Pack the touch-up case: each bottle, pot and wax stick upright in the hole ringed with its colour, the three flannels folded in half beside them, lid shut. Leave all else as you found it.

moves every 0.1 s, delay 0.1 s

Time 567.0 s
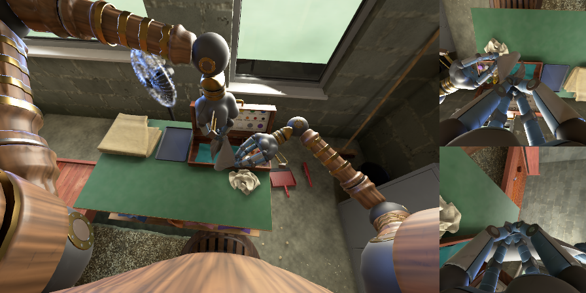C557 R519664334415538463447434554000t500491681i512498681m498510681r486503682e633643271 L499622340506600499425504434000t500510680i511504684m501491683r490499683e393532346

hold
hold
R499498499500500498500 L497499500
R499497500501501496500 L495499501
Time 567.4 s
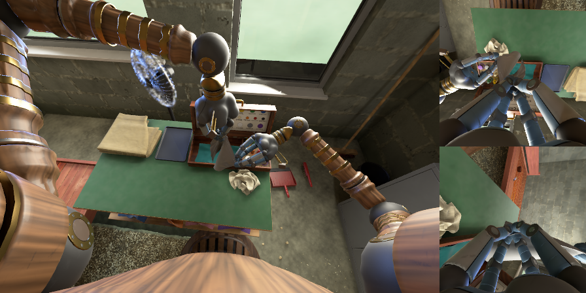C557 R519664334415538463447434554000t500491681i512498681m498510681r486503682e633643271 L499622340506600499425504434000t500510680i511504684m501491683r490499683e393532346

R500495501502502495500 L493500501
R500494502502503494500 L491500501
R500492502501503493500e510487507 L491500502
R500492502502503493500e511485509 L490500503501500499500
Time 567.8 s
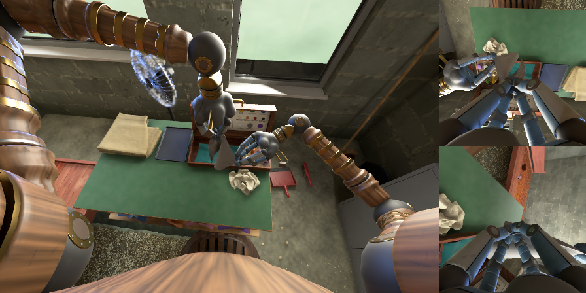C557 R519662335417544466444437554000t500491681i512498681m498510681r486503682e636640273 L497622341506600499425504434000t500510680i511504684m501491683r490499683e390533345

R500491503502504492500 L489500503
R500490504502504490500 L488500503
R500489504502504490500 L488501504501500500500
R500489504503505489500 L487503505
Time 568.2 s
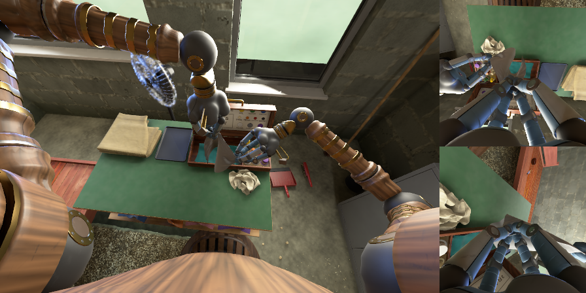C557 R520659337422556471439444556000t500491681i512498681m498510681r486503682e641633277 L493622343507600500425505434000t500510681i511504684m501491683r490499683e385533342

R500488505503506489500 L487503505
R499488506503505488500 L487504506
R498489507503505487500 L487505506501500500500
R498489507503505487500 L486506507e490502494
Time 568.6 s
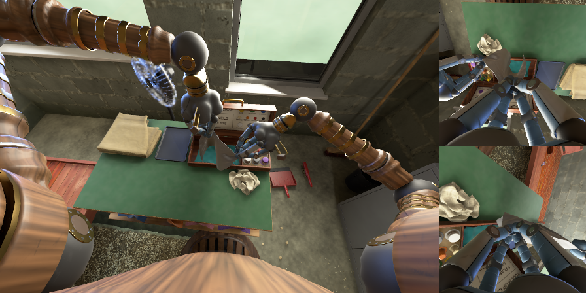C557 R521654340431570480435452559000t500491681i512498681m498510681r486503682e644623285 L488624346507600501425506435000t500510681i511504684m501491683r490499683e380535340

R498489507503506488500 L486507507501500500500e490502494
R498489508503506488500 L487507507
R497489509503505487500 L488508508501500499500
R496490510503505487500e493468533 L489509509
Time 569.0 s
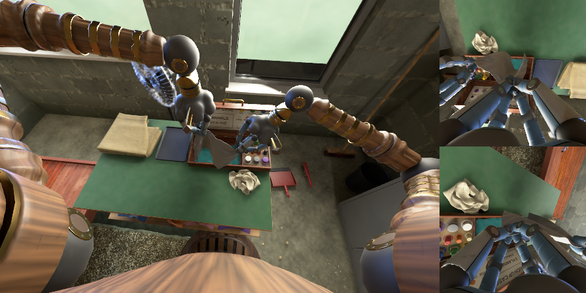C557 R521650344445583488432463563000t500491681i512498681m498510681r486503682e645611296 L482627350507600502425506435000t500510681i511504684m501491683r490499683e375536337

R495491510503506487500e492469531 L488510509501500500500
R496492509503506488500e488472529 L489511508
R496493509503505488500 L491511507501500500500
R495493509503504489500 L491511508
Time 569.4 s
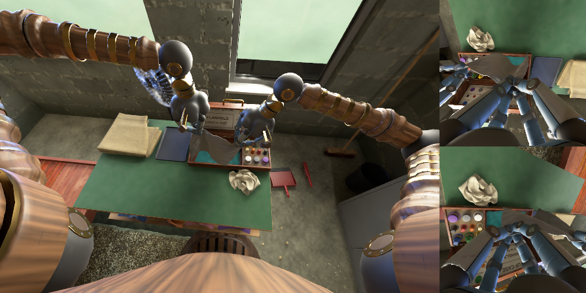C557 R521647349461592496431474567000t500491681i512498681m498510681r486503682e641598310 L478632354508600502425507435000t500510681i511504684m501491683r490499683e372540335

R495493509502504490500 L491510508501500500500
R495494509502504490500 L492510507
R496495508502504491500 L493509506501500499500
R496496507502504492500 L494509506
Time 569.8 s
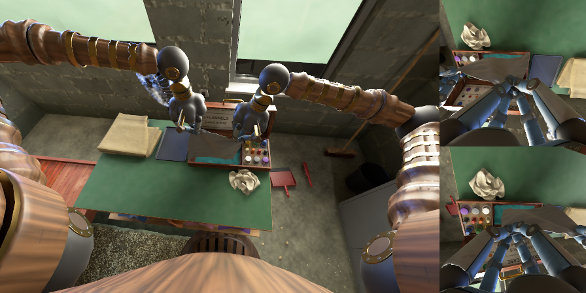C557 R519644354477597501432483571000t500491681i512498681m498510681r486503682e634588321 L475637358508600503425508435000t500510681i511504684m501491683r490499683e370543334

R496496506502503493500 L495508505501500500500
R496497505502503494500 L496506504e501501501
R497497504502502494500 L497505503501500500500
R497497503501501496500 L497504502
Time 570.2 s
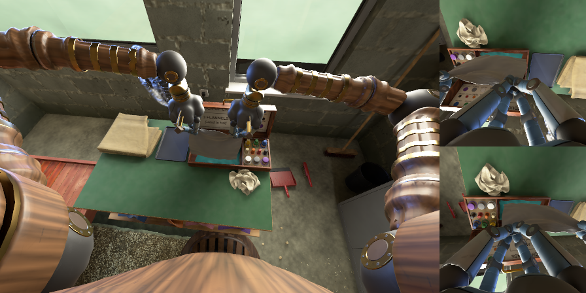C557 R519643357488599505434488574000t500491681i512498681m498510681r486503682e628581328 L473640361508600504425509435000t500510681i511504684m501491683r490499683e369546333

R497498501501501498500 L498502501
hold
hold
hold
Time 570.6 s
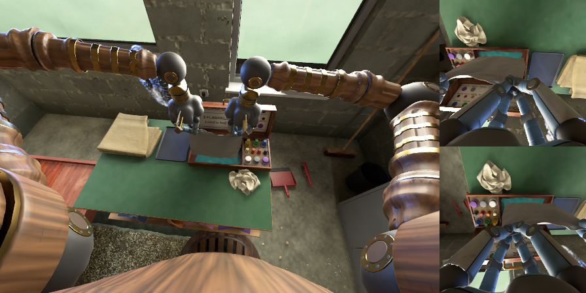C557 R518642358492599506435490575000t500491681i512498681m498510681r486503682e625579331 L472642362508600504425509435000t500510681i511504684m501491683r490499683e369546333

hold
hold
hold
hold
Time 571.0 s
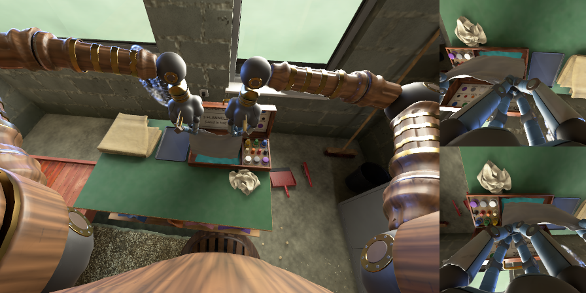C557 R518642358492599506435490575000t500491681i512498681m498510681r486503682e625579331 L472642362508600504425509435000t500510681i511504684m501491683r490499683e368546333

hold
hold
hold
hold
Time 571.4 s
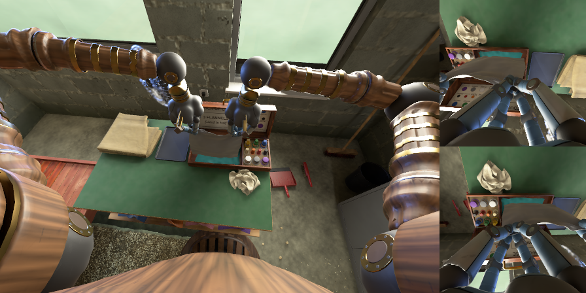C557 R518642358492599506435490575000t500491681i512498681m498510681r486503682e625579331 L472642362508600505424509435000t500510681i511504684m501491683r490499683e368546333

hold
hold
hold
hold
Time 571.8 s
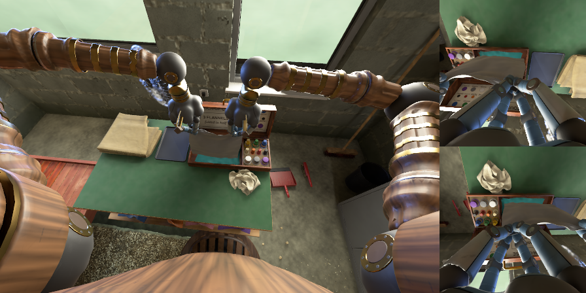C557 R518642358492599506435490575000t500491681i512498681m498510681r486503682e625579331 L472642362508600505425509435000t500510681i511504684m501491683r490499683e368546333

hold
R500503498 L498504498
R501507497501500499500 L498508497
R501509497e499500500 L499510496501500500500
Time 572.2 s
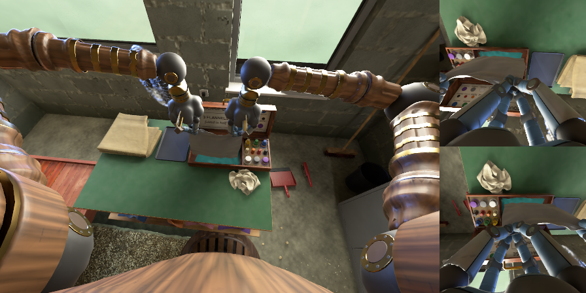C557 R518643358492599506435490575000t500491681i512498681m498510681r486503682e625579331 L472642362508600504424509435000t500510681i511504684m501491683r490499683e368547333

R500510497501500499500 L499510496
R500511497501500499500 L499511496502500500500
R500512497502500499500 L499512497502500501500
R500512497 L498513497
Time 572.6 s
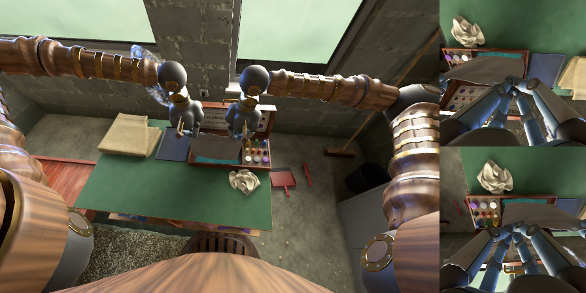C557 R519647357493599508434490575000t500491681i512498681m498510681r486503682e625581330 L472647361508599506424510435000t500510681i511504684m501491683r490499683e368549334

R500512498502500500500 L499513498501500500500e503506503
R499513498503500500500 L499514498503500500500
R499514498504500499500 L499515498504500500500
R499514499504500499500 L499515498504500500500
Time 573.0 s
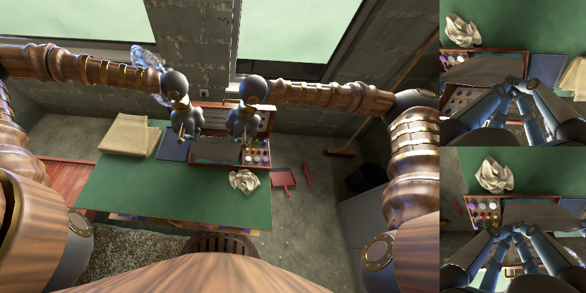C557 R519653357494599511434487574000t500491681i512498681m498510681r486503682e625584329 L472653360507599509424511435000t500510681i511504684m501491683r490499683e369552335

R499513501503500500500 L499515499504500500500
R500512505503500500500 L499513502504500499500i452496467
R500512508504500500500 L499513505504500499500
R500512510504500500500e499502500 L499513509504500500500e503507504
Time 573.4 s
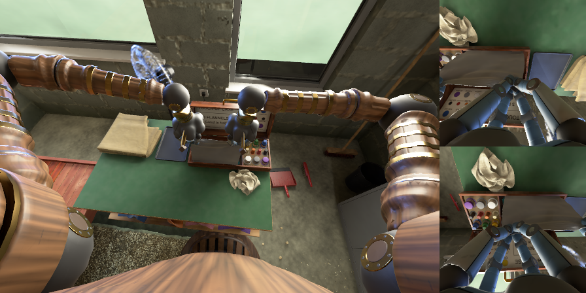C557 R519659358494599516434484574000t500491681i512498681m498510681r486503682e625587329 L472660361507599514424515436000t500510681i511504684m501492683r490499683e369557336

R500511511504500499500 L500512511504500500500
R500511511504500500500 L500511512504500500500
R500511510503500500500 L500512511503500500500
R501511510503500500500 L500512510503500499500
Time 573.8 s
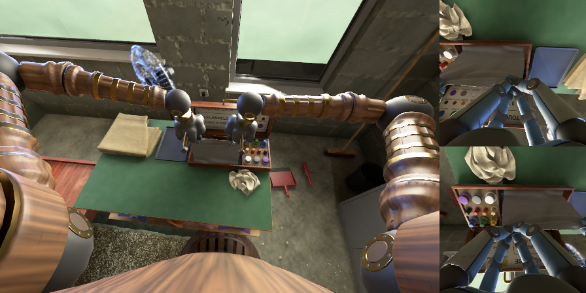C557 R519665364495597522434480573000t500491681i512498681m498510681r486503682e625589329 L472666366507598520424518437000t500510681i511504684m501492683r490499683e370561337

R500510510503500500500 L500511511504500499500
R500510510503500500500 L499511511504500500500
R500511510503500500500 L500511510503500500500
R500511510503500500500 L500511510503500500500
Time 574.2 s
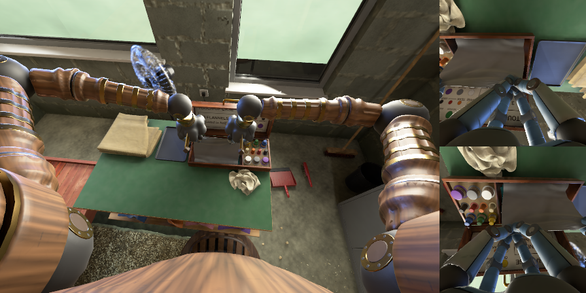C557 R520670369495597525434477572000t500491681i512498681m498510681r486503682e625591328 L472671371508597524424522438000t500510681i512504684m501492683r490499683e371565337

R499510511503501500500 L500511511503500500500e504508503
R500510510503501499500 L500511511503500499500e503507502
R500510509503500499500 L500510510503500499500
R500510509503500500500 L499510509503500500500
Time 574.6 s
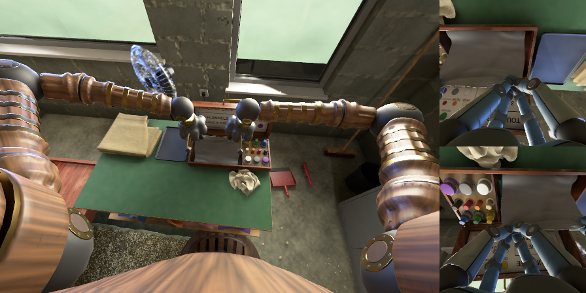C557 R520675374495596529434475571000t500491681i512498681m498510681r486503682e623594328 L473677377508596528425524439000t500510681i512504684m501492683r490499683e372569338

R500509509503500500500 L499510509503500500500
R500509509503500500500 L500510509503500500500
R500509508502500500500e498502501 L500510508503500499500
R500508507502500500500 L500509508503500499500
